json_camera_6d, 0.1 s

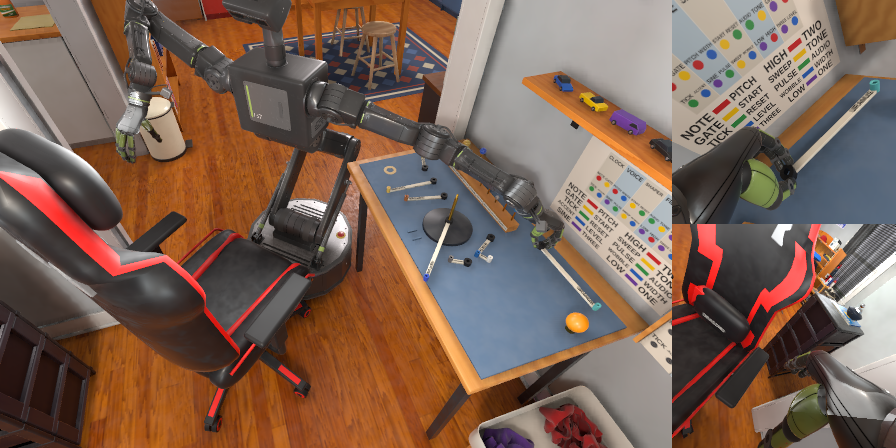R -607 -239 1159, 1 67 74, -44 66 -60, 96, tips 15 -12 123, 21 106 124, 4 106 125, -13 107 122, -28 104 102. L 615 59 1087, 11 72 69, -99 12 3, 15, tips 15 -32 124, 24 -62 125, 6 -62 125, -10 -41 58, -21 -40 53. Base. Camera 1604, -1 -67 -74
{"right": {"position": [-0.607, -0.239, 1.159], "rotation": [0.899, 0.320, -0.299, -0.438, 0.665, -0.605], "gripper": 0.096, "thumb": [0.015, -0.012, 0.123], "index": [0.021, 0.106, 0.124], "middle": [0.004, 0.106, 0.125], "ring": [-0.013, 0.107, 0.122], "little": [-0.028, 0.104, 0.102]}, "left": {"position": [0.615, 0.059, 1.087], "rotation": [0.061, 0.684, -0.727, -0.992, 0.125, 0.035], "gripper": 0.015, "thumb": [0.015, -0.032, 0.124], "index": [0.024, -0.062, 0.125], "middle": [0.006, -0.062, 0.125], "ring": [-0.010, -0.041, 0.058], "little": [-0.021, -0.040, 0.053]}, "base": [0.000, 0.000, 0.000]}

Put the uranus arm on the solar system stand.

{"right": {"position": [-0.607, -0.239, 1.159], "rotation": [0.899, 0.320, -0.299, -0.438, 0.665, -0.605], "gripper": 0.096, "thumb": [0.015, -0.012, 0.123], "index": [0.021, 0.106, 0.124], "middle": [0.004, 0.106, 0.125], "ring": [-0.013, 0.107, 0.122], "little": [-0.028, 0.104, 0.102]}, "left": {"position": [0.614, 0.063, 1.087], "rotation": [0.056, 0.686, -0.726, -0.991, 0.126, 0.043], "gripper": 0.000, "thumb": [0.018, -0.058, 0.113], "index": [0.022, -0.048, 0.120], "middle": [0.006, -0.049, 0.119], "ring": [-0.010, -0.041, 0.057], "little": [-0.021, -0.041, 0.052]}, "base": [0.000, 0.000, 0.000]}
